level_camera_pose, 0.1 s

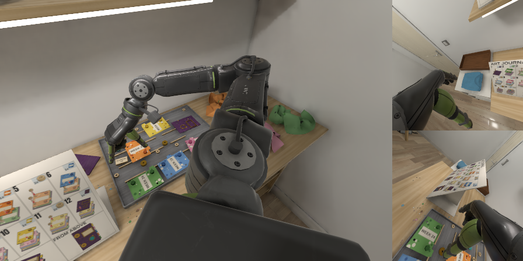R -222 446 347, 0 100 -1, -82 0 -57, 70, tips 15 -12 123, 16 102 125, 6 44 75, -10 40 66, -21 39 59. L -517 97 -173, 0 100 0, 97 0 -26, 96, tips 15 12 123, 21 -106 124, 4 -106 125, -13 -107 122, -28 -104 102. Base. Head -75 45. Camera 621, 0 70 71, 100 0 0
R445612337500600499418500443070t500500500i500500500m500500500r500500500l500500500 L371524207500600500597500474096t500500500i500500500m500500500r500500500l500500500 B500500500 E500500

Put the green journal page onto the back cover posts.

R445615337500600499418500443063t500510501i500490500
